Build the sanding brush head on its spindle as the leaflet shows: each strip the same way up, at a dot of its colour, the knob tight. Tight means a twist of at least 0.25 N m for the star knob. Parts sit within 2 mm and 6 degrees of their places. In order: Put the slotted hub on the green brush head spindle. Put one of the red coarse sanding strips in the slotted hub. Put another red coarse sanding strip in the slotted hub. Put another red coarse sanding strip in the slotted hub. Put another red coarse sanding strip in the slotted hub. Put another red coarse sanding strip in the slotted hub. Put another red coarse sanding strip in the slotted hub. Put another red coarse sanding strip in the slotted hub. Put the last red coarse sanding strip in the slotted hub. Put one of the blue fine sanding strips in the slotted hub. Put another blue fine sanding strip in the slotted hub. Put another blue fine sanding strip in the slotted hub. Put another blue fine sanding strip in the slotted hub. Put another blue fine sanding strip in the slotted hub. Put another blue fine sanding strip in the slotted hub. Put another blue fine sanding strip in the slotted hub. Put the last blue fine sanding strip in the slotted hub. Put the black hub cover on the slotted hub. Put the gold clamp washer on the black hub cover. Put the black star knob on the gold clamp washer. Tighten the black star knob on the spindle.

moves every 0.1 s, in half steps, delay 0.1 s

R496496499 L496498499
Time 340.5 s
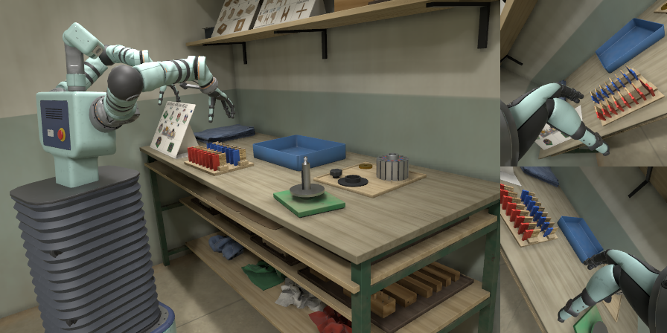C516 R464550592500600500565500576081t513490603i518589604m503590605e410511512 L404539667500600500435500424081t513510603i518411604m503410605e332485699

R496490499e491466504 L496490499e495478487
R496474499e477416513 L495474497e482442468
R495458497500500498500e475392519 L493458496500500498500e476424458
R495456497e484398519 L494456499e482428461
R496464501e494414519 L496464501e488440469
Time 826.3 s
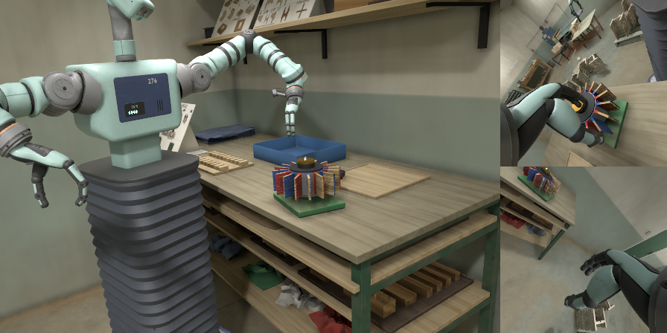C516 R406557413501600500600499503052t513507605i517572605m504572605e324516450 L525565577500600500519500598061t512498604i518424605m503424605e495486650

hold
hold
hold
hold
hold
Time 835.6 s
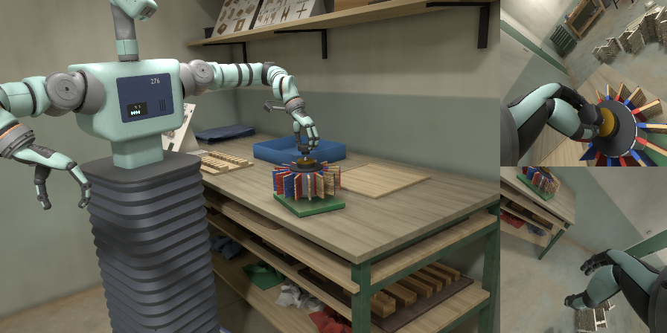C516 R407557412500600500600500503052t513507605i517572605m504572605e324515450 L532571547500600499443501582036t512486605i518438605m503438605e510518640

L498508502
L498508502
L500508502
L500506502
hold
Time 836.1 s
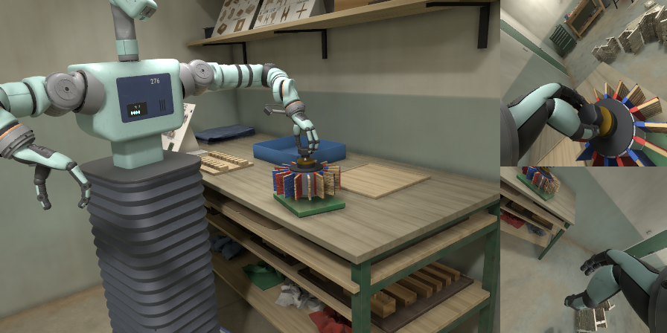C516 R407557412500600500600500503052t513507605i517572605m504572605e324515450 L531574547500600499443501582036t513486605i518438605m503438605e510519640

L498498502
hold
hold
L500498502500506500500
L500498502500514500500
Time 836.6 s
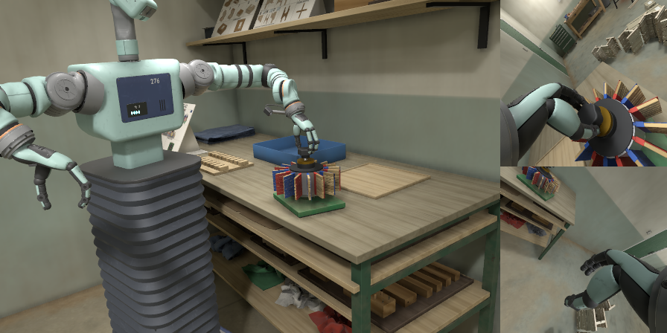C516 R407557412500600500600500503052t513507605i517572605m504572605e324515450 L531574547500600500443501583035t512486604i518438605m503438605e510519640

L498500504500528500500
L498500504500544500500
L500500504500562500500
L500500504500578500500
L500500504500586500500
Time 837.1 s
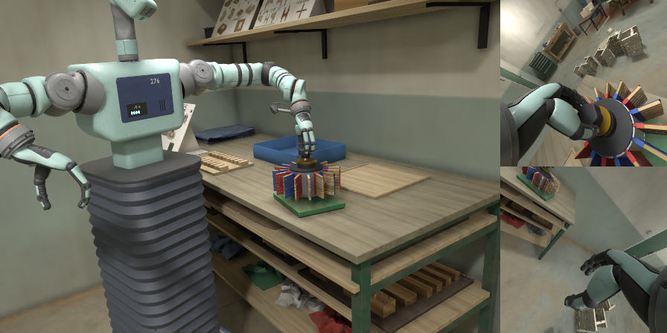C516 R407557412500600500600500503052t513507605i517572605m504572605e324515450 L531574547500600500482500598035t513486604i518437605m503438605e510518640

L500500504500588500500
L500500506500588500500
L500500506500588500500
L500500504500588500500
L502500504500588498500
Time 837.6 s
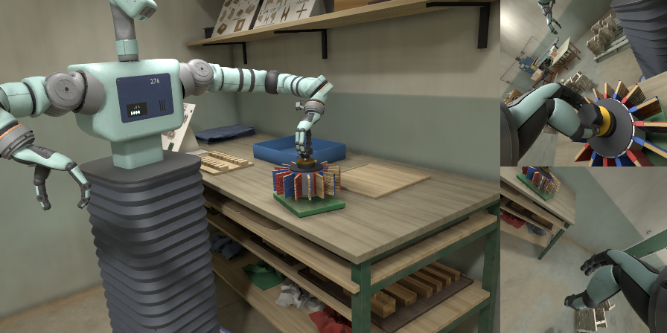C516 R407557412500600500600500503052t513507605i517572605m504572605e324515450 L531574547500600499567501574035t513485604i518437605m503438605e515527627

L502498504500590498500
L502498504502588498500
L502500504502572498500
L502498504500550500500
L502496504500528500500
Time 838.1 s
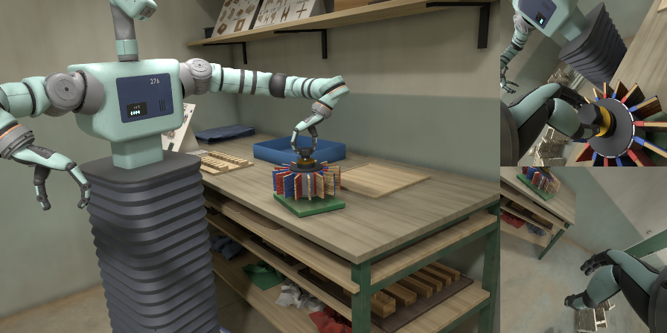C516 R407557412500600500600500503052t513507605i517572605m504572605e324515450 L531574547500600499599501512035t513485604i518437605m503438605e519528610

L502492504
L502490504i499517496m502509498
hold
hold
L500488504
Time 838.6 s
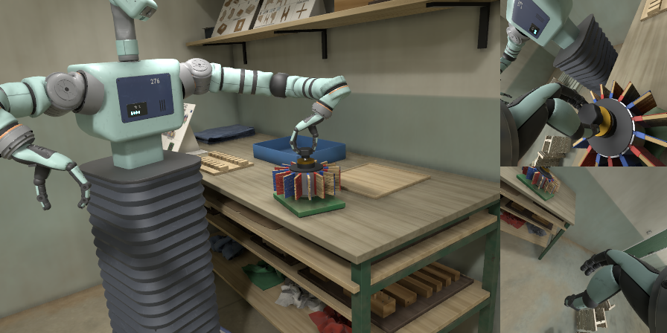C516 R407557412500600500600500503052t513507605i517572605m504572605e323515450 L532574547500600499600501508035t513485605i518436606m504437606e520528609

L500486504
hold
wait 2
L500492504500496498500t500489498i499509498m500505498
L500498502500492498500t501500500i500499500m500501500
L498498502500480496500t500501500m500499500
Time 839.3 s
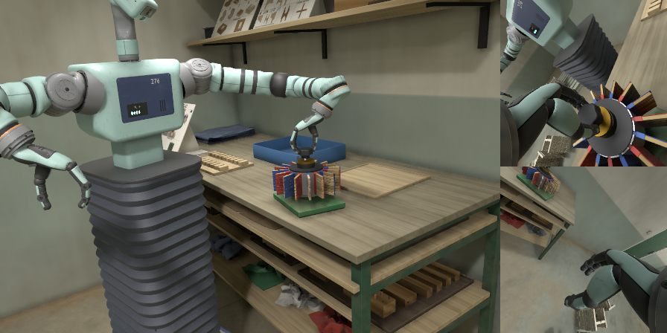C516 R407557412500600500600500503052t513507605i517572605m504572605e323515450 L531574547500600499600500509036t512485605i518436606m504437606e520527610

L498498502502464494500t500501500i500498500m500498500
L498498502504436494500t500501500i500498500m500498500
L498498500504412490500t501502500i500497500m500497500
L500498500504402490500t501507500i500493500m500493500
L500498500506400492500t501506500i500495500m500495500
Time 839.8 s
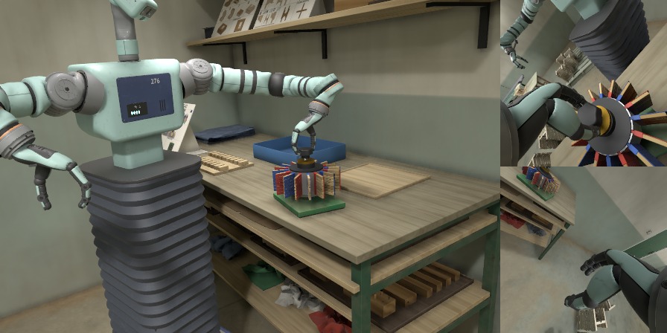C516 R407557412500600501600500503052t513507605i517572605m504572605e324515450 L531574547506600505579492561043t512488605i518433606m504433606e517526624

L498498498508398492500t500504500i500497500
L498496496510398494500t500501500
L500496496510400498500
L502498498510400500500
L504498500512400502500
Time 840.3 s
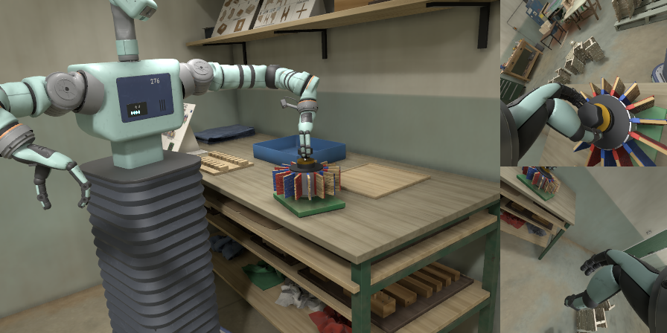C516 R407557412500600500600500503052t513507605i517572605m504572605e324515450 L532574547499598519494481598052t513493605i518429606m504429606e515518631

L504498500510400504500
L502498502504400504500
L502496504500404502500
L502496504500428500500
L500496504500454500500
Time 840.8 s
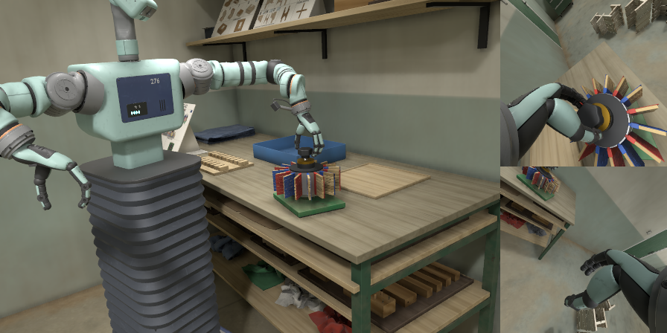C516 R407557412500600500600500503052t513507605i517572605m504572605e324515450 L532574547480597515423475559052t513493605i518429606m504429606e516516628

L500498502500476500500
hold
hold
hold
L498496502500502500500t500496500i500504500m500506500
L498496502500506500500
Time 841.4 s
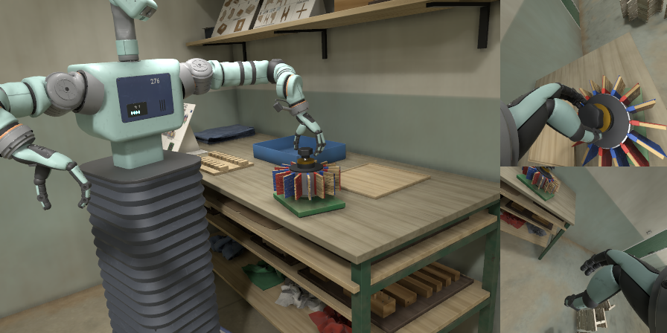C516 R407557412500600500600500503052t513507605i517572605m504572605e324515450 L532574547477597511412475541052t513493605i518429606m504429606e517515626

L498498502498510500500t500496500m500506500
L498498502498514500500t500496500i500505500m499506500
L498498502500530500500t500496500i500505500m499506500
L498498500500550500500t500501500i500505500m500502499
L496498500500572500500
